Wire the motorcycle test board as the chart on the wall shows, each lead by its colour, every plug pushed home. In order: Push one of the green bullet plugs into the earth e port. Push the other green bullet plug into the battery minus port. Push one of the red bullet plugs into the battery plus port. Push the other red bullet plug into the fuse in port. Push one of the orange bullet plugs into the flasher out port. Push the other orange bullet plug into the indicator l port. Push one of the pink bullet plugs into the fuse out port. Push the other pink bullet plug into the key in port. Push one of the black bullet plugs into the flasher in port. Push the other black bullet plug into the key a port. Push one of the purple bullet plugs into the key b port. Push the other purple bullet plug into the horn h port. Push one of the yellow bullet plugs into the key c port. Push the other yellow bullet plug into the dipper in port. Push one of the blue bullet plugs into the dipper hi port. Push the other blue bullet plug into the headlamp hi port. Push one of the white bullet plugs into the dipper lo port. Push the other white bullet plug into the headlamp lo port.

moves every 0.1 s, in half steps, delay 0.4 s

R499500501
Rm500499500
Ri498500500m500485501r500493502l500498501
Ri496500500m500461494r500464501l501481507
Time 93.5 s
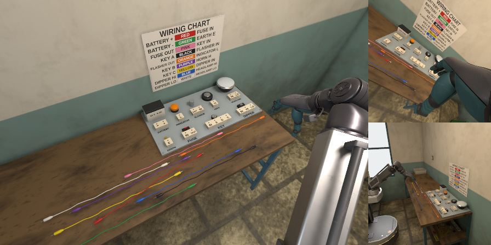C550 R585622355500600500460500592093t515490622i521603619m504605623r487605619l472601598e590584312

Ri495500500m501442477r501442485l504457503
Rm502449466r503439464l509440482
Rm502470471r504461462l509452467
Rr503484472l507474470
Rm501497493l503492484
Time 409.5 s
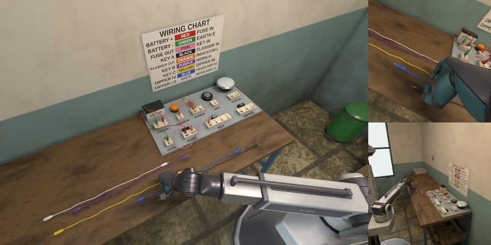C550 R476697322475594477452508587004t518531604i518565605m507536586r491531579l482532570e530651310

R500496503
R500490503e497492500
R501480501e499482499
R501470501e499470499
R500460503e496462499
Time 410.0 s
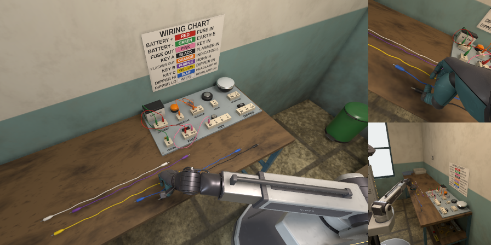C550 R476697323475594477452508587004t518531604i518565605m507536586r491531579l482532570e530651310

R500452503e499454499
R501450501e499454499
R501454501e499458499
R500464503e496466499
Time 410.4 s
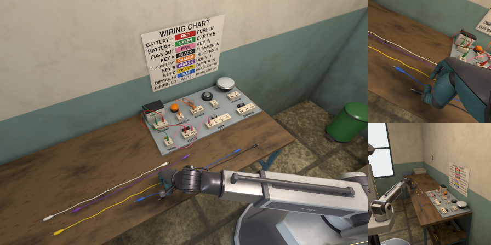C550 R476693323475594477452508587004t518531604i518565605m507536586r491531579l482532570e530647310

R500464503e499464499
R503464503e499466499
R503462503e499464499
R500458503e496460499
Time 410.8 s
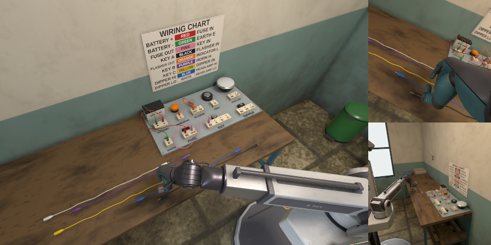C550 R476682323475594477452508587004t518531604i518565605m507536586r491531579l482532570e530637310

R500456503e496458499
R501456501e499458499
R501458501e499460499
R500460503e496462499
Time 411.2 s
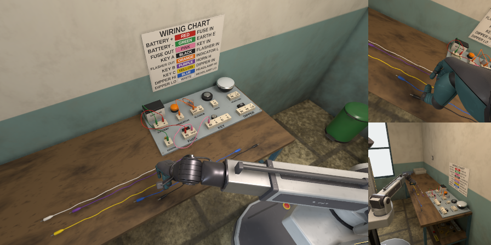C550 R476675323475594477452508587004t518531604i518565605m507536586r491531579l482532570e530630310

R501456504e499458499
R501462504e499462499
R501460501e499460499
R500456503e497456497
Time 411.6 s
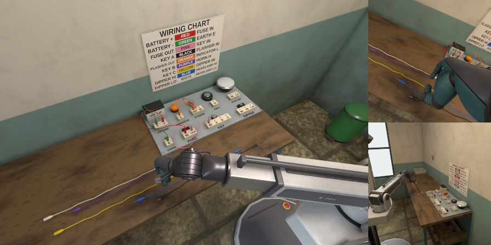C550 R476665323475594477452508587004t518531604i518565605m507536586r491531579l482532570e530620310

R500452503e499454499
R501458504e499460499
R503460503e499462499
R501460501e499460499
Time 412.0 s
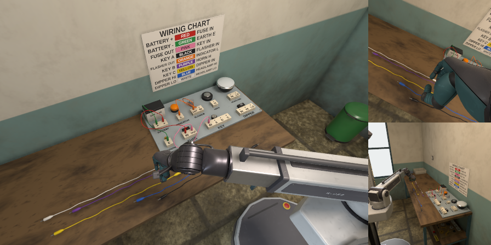C550 R476657323475594477452508587004t518531604i518565605m507536586r491531579l482532570e530612310

R500462503e497462497
R500472503e499472499
R501482504e500482497
hold
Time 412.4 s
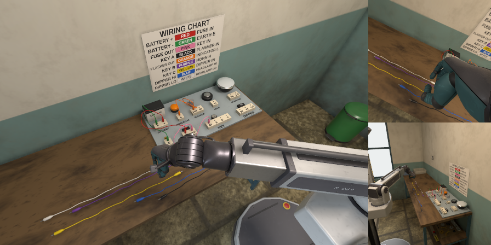C550 R476649323475594477452508587004t518531604i518565605m507536586r491531579l482532570e530602310

hold
hold
hold
R500496503500498500500
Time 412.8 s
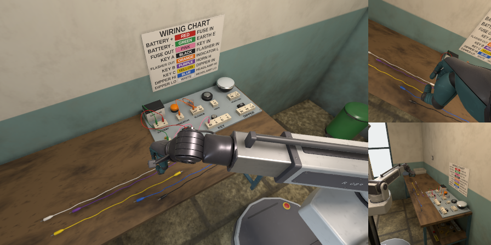C550 R476642323475594477452508587004t518531604i518565605m507536586r491531579l482532570e530596310

R501496504503486494500
R501498507506470492500
R500498508510456487500
R501498507513448484500
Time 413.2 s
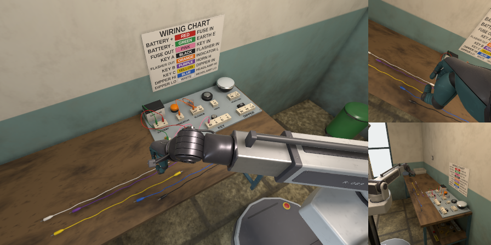C550 R476641323475594477452508587004t518531604i518565605m507536586r491531579l482532570e530596310

R503498508513446484500
R501498510514444486500
R500498508517444489500
R500498508517444491500
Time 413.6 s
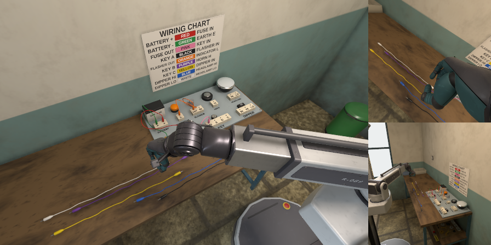C550 R476641324485596478436508577004t518531604i518565605m507536586r491531579l482532570e529595314

R503498508518444493500
R503498508520444494500
R501498507520444497500
R501498507520444497500
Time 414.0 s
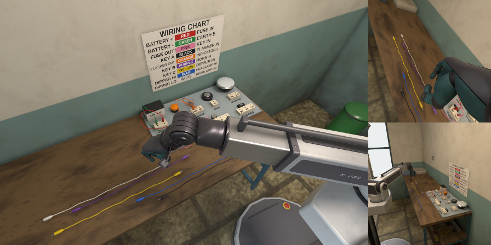C550 R477641326505599489409509541004t518531604i518565605m507536586r491531579l482532570e526593319

R501498507520444500500
R501498507520446503500
R501498507520444506500
R501500507520444506500
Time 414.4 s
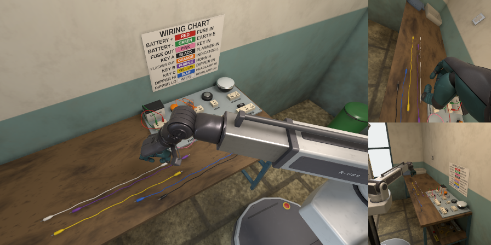C550 R477641327510599507400510502004t518531604i518565605m507536586r491531579l482532570e525592323

R501500507518444507500
R503502506516444510500
R503512508513444510500
R504524510510444507500
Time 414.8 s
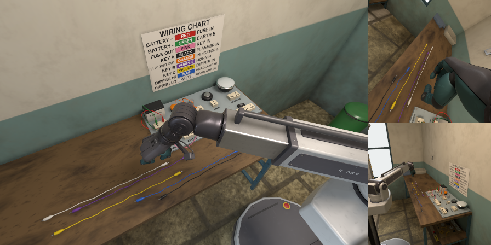C550 R477641329501597524408510463004t518531604i518565605m507536586r491531579l482532571e525592325

R504536513506442506500
R506546514504442504500
R506554514503442503500
R506556514501442501500
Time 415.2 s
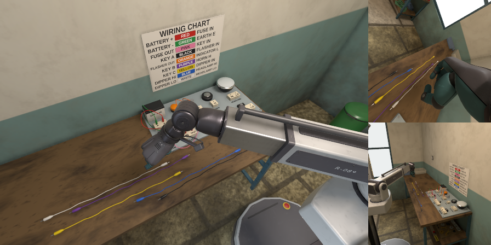C550 R477643330483593532430511430004t518531604i518565605m507536586r491531579l482532571e527594329

R504558513501442499500
R506558514501444493500
R504556513500448486500
R504556513501450479500
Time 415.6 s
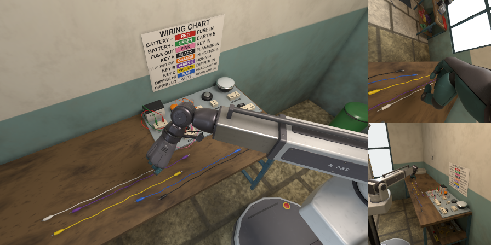C550 R477653332467591524465512407004t518531604i518564605m507536586r491531579l482532571e525602338

R504552513506456472500
R503550511510460465500
R503550511514462463500
R503554511517464463500
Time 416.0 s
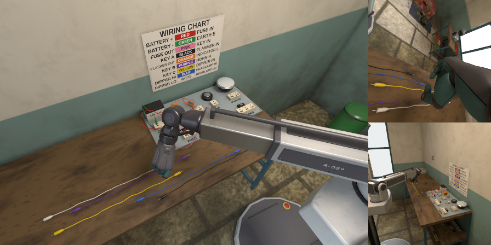C550 R478666333466593511506513401004t518531604i518564605m507536586r491531579l482532571e515612347

R504562513520466463500
R506570514521468467500
R507570516520474472500
R507562516517482477500
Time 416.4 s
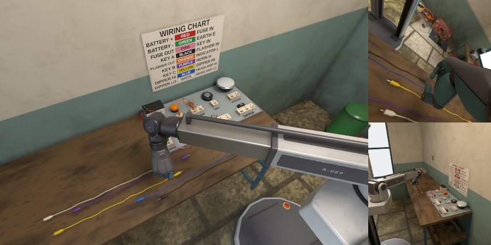C550 R480677335487599511539515409004t518531604i518564605m507536586r491531579l482532571e498620348

R504538510513490487500
R503516506
hold
R500500503500500500500
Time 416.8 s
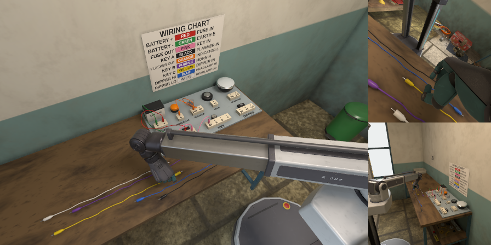C550 R481692339506597523561515422004t518531604i518564605m507536586r491531579l482532571e484634342

hold
hold
R503474500500502508500
R506452500500506517500
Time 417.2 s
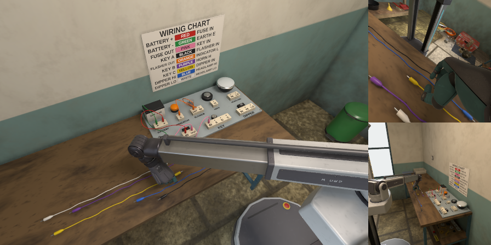C550 R482696340509596527564516424004t518531604i518564605m507536586r491531579l482532571e481640340

R517456497501516524500
R525476494501526530500
R531488491503532531500
R534496491504536530500
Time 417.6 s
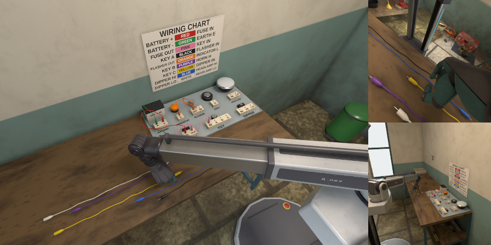C550 R482692339505596527562518424004t518531604i518564605m507536586r491531579l482532571e482638339

R535498490506540523500
R534500489506546517500
R533500490503550508500
R531498491500552503500
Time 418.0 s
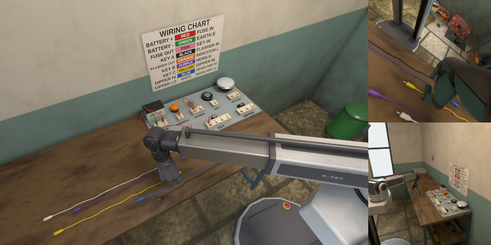C550 R487687338491595530541531414004t518531604i518564605m507536586r491531579l482532571e498629339

R528496494497554497500
R527496496494554494500
R524494496490554493500
R523490494486554492500
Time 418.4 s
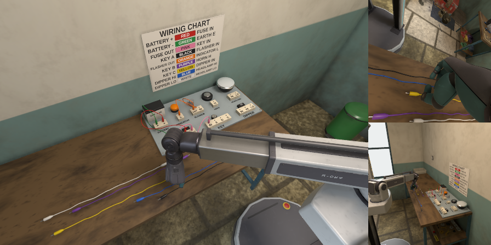C550 R494687335493593537506537407004t518531604i518564605m507536586r491531579l482532571e514627336

R521486496479554490500
R518486499476552490500
R520490500475550492500
R523500497473550493500
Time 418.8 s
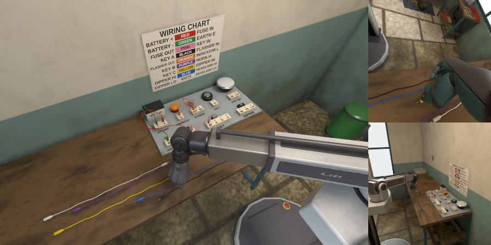C550 R500686333512594531470533411004t518531604i518564605m507536586r491531579l482532571e522627337

R528520494472548494500
R530538493472544497500
R528548494479534499500
R524548493484524501500
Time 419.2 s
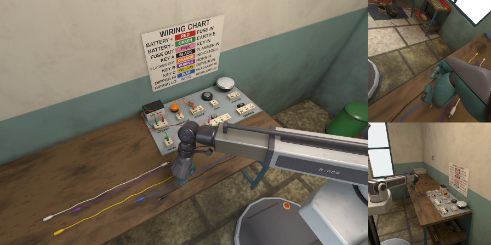C550 R504684331526596506439521424004t518531604i518564605m507536586r491531579l482532571e528627343

R516534496490514501500
R508516500
hold
R501500501500500500500
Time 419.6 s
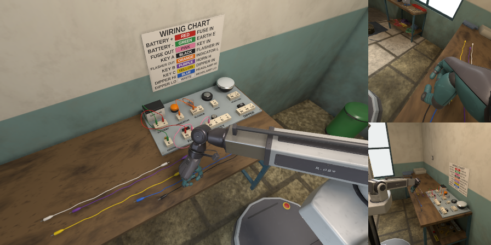C550 R510692328526595481419511442004t518531604i518564605m507536586r491531579l482532571e539636348

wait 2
R516492479499504499500
R532486453494510497500
R549490431493514496500
R555498422492516494500
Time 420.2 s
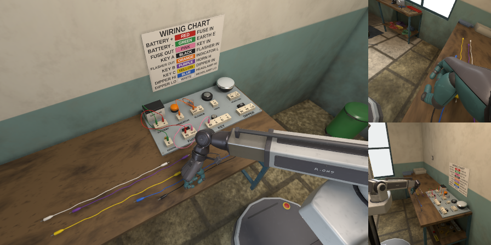C550 R511696328525594477417509445004t518531604i518564605m507536586r491531579l482532571e543641348

R549504428493514496500
R535508448494510497500
R521506470496506499500
R511504489
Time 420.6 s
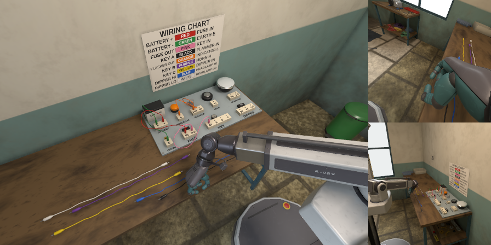C550 R517694318525593473414509450004t518531604i518564605m507536586r491531579l482532571e550640340

hold
R501500501
hold
hold
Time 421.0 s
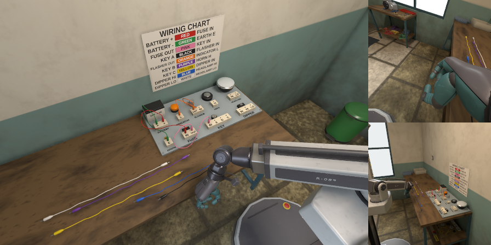C550 R525695306525591468410509457004t518531604i518564605m507536586r491531579l482532571e559641330

R500486503500500497500
R500472503503500494500
R501454501504500490500
R501436501506500486500
R500414503508500480500
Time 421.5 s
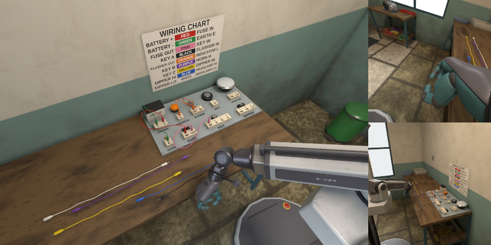C550 R526696305525591467410509457004t518531604i518564605m507536586r491531579l482532571e560641330

R500402503511500477500
R500410500510500479500
R501430501507500482500
R500458503
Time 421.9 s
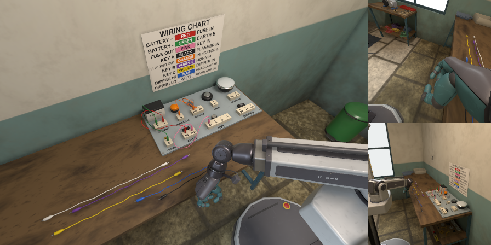C550 R526686305531590470411516458004t518531604i518564605m507536586r491531579l482532571e557632329

hold
hold
hold
R500500503500500500500
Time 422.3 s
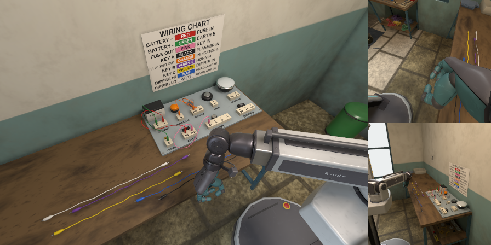C550 R526667305545586477415534460004t518531604i518564605m507536586r491531579l482532571e551615326

B500499500
B497491500
R503498503 B493478500
B489466499
B487460499
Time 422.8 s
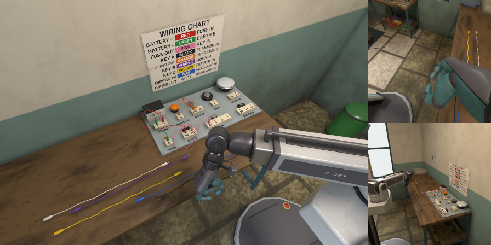C550 R526666305545586477415534460004t518531604i518564605m507536586r491531579l482532571e550614326

B487462500
B490472500
B495487500
hold
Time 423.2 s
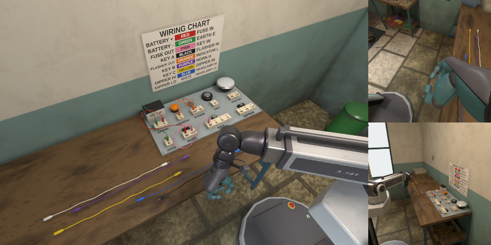C550 R538666307545586477415534460004t518531604i518564605m507536586r491531579l482532571e560614327

hold
R490520484499500507500 B500499500
R486538466497498514500
R480560452497498520500
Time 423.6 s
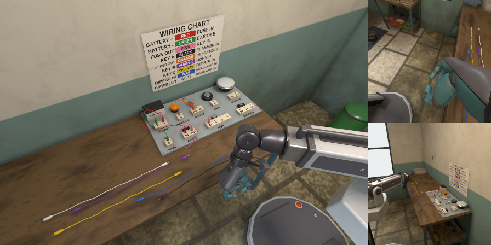C550 R549666308545586477415534460004t518531604i518564605m507536586r491531579l482532571e572614328

R470576445497498523500
R469586443496498524500
R472586446496498521500
R479572459497500517500
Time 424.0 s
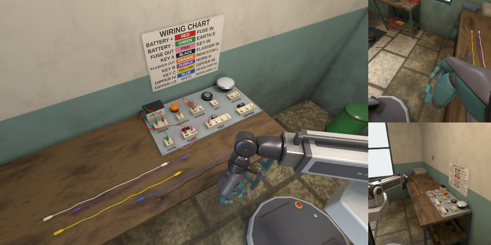C550 R545672303540589476413528459004t518531604i518564605m507536586r491531579l482532571e572618325

R486554472499500513500
R493530484
R496516493499500504500
hold
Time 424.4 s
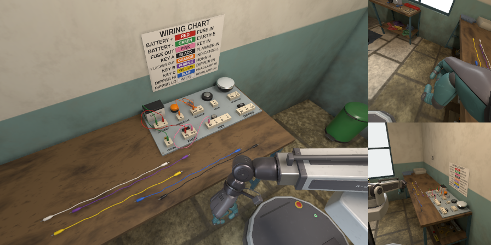C550 R538690291527593475411514457004t518531604i518564605m507536586r491531579l482532571e572633317

hold
hold
R499494496510500507500
R497490489521498513500
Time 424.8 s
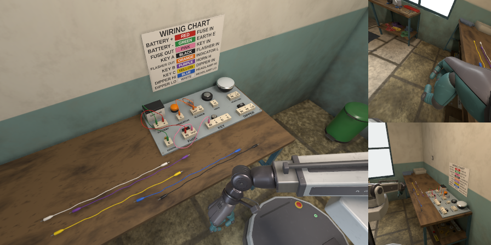C550 R536696287522594474410509457004t518531604i518564605m507536586r491531579l482532571e572640313

R497486477527496513500
R496486470524496513500
R507494467504500504500
R523504469484502493500
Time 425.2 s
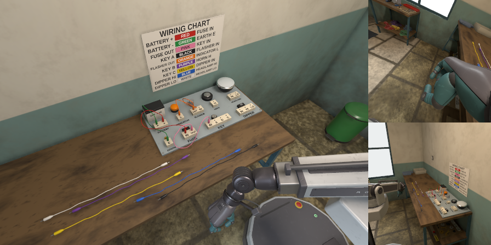C550 R535696286519596479410509457004t518531604i518564605m507536586r491531579l482532571e573640312

R531508477475502489500
R533506487476502490500
R523502494484502493500
R513502499493500496500
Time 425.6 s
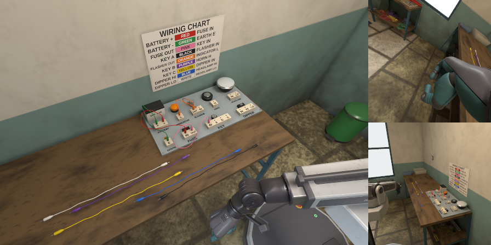C550 R536694280515598488410508457004t518531604i518564605m507536586r491531579l482532571e576636302

hold
hold
hold
R486476503500506500500
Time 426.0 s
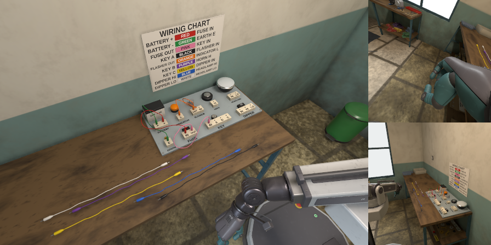C550 R542695276521595475410508457004t518531604i518564605m507536586r491531579l482532571e578639304

R469452506499514499500
R456434518499524499500
R448424530500536500500
R445418541501544499500
R445418550500548497500
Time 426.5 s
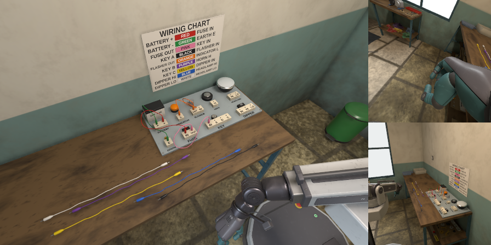C550 R541695276521594475410508457004t518531604i518564605m507536586r491531579l482532571e578638304

R449426554499550499500
R453436555500552500500
R455454557500554500500
R451472558501554499500
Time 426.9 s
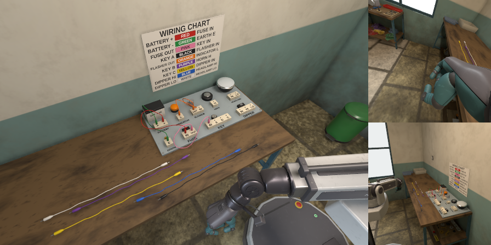C550 R530678282515594470402510481004t518531604i518564605m507536586r491531579l482532571e573626305

R441488560500552497500
R429496562499552499500
R420500567500554500500
R415502568500554500500
